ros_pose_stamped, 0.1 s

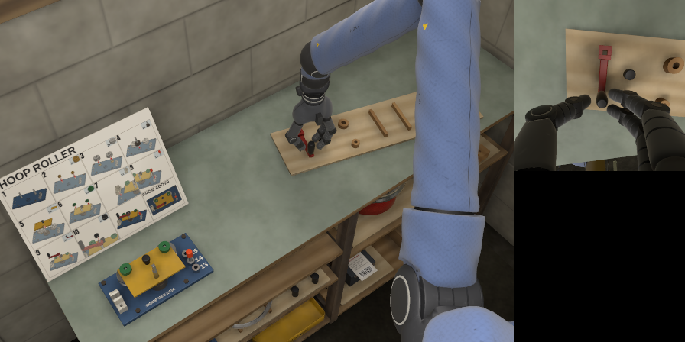R 217 -920 68, 0 1 -100, -94 -34 0, 28, tips 0 -26 176, 15 24 178, -15 24 178. Base. Camera 376 228 1407, 0 -62 -79, -100 2 -2
pose: {position: {x: 0.2171, y: -0.9196, z: 0.0681}, orientation: {x: -0.819, y: 0.573, z: 0.003, w: 0.002}}
gripper: {position: 0.0278}
thumb: {thumb_x: 0.0000, thumb_y: -0.0260, thumb_z: 0.1762}
index: {index_x: 0.0152, index_y: 0.0242, index_z: 0.1778}
middle: {middle_x: -0.0152, middle_y: 0.0245, middle_z: 0.1782}
base: {forward: 0.0000, left: 0.0000, turn_left: 0.000}

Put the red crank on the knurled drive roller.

pose: {position: {x: 0.2173, y: -0.9187, z: 0.0581}, orientation: {x: -0.819, y: 0.573, z: 0.001, w: 0.002}}
gripper: {position: 0.0283}
thumb: {thumb_x: 0.0000, thumb_y: -0.0261, thumb_z: 0.1762}
index: {index_x: 0.0152, index_y: 0.0249, index_z: 0.1778}
middle: {middle_x: -0.0152, middle_y: 0.0252, middle_z: 0.1775}
